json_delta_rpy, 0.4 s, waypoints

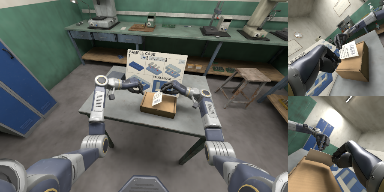R 601 -98 129, 18 84 -52, 25 47 85, 0, tips 16 41 124, 23 49 125, 6 50 125, -10 43 56, -22 42 51. L 584 35 128, 16 -55 -82, -24 79 -57, 0, tips 16 -49 118, 26 -49 125, 5 -38 119, -10 -41 60, -22 -40 54. Base. Camera 114 2 593, 68 2 -73, 3 -100 0

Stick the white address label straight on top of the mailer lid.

{"right": {"position": {"x": 0.3, "y": 0.0, "z": -4.5}, "rotation": {"roll": 0.9, "pitch": 0.3, "yaw": -0.8}, "thumb": {"thumb_x": 6.2, "thumb_y": 42.5, "thumb_z": -26.8}, "index": {"index_x": -6.7, "index_y": -22.3, "index_z": -12.2}, "middle": {"middle_x": -1.6, "middle_y": -20.7, "middle_z": -14.0}, "ring": {"ring_x": -0.4, "ring_y": -0.4, "ring_z": 0.5}, "little": {"little_x": 0.4, "little_y": 0.0, "little_z": 0.0}}, "left": {"position": {"x": -0.1, "y": 0.0, "z": 0.0}, "thumb": {"thumb_x": -4.3, "thumb_y": 7.6, "thumb_z": 1.9}, "index": {"index_x": 1.5, "index_y": -2.9, "index_z": 1.0}, "middle": {"middle_x": -3.0, "middle_y": -11.2, "middle_z": 7.3}, "ring": {"ring_x": -0.6, "ring_y": -0.4, "ring_z": -0.7}, "little": {"little_x": 0.6, "little_y": -0.5, "little_z": -0.8}}, "base": {"forward": 0.1, "left": 0.0, "turn_left": 0.0}}
